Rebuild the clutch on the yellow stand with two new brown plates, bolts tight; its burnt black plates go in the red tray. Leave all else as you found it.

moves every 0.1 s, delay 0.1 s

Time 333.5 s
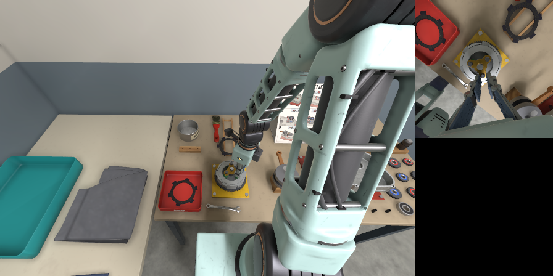C551 R528657341500600499534501594016e537508304

R501500504500442500500
R499500503500446501500
R499500502500466500500
R500500501500489500500
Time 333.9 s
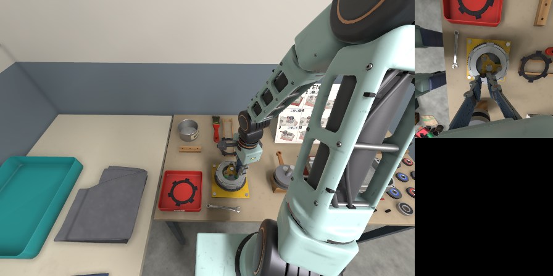C551 R528657342499600499461500592016e543509304

hold
hold
R500500499500506500492
R500500499500514500500
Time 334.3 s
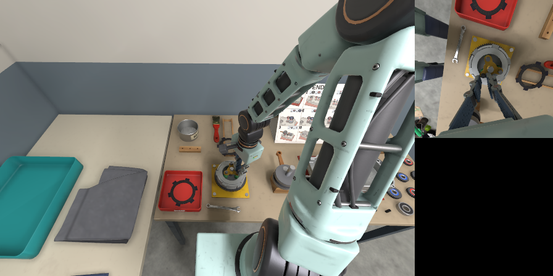C551 R528657343499600499452500588016e543509305

R501500498500530500500
R501500497500545500500
R500500496500553500497
R499500496499555500500
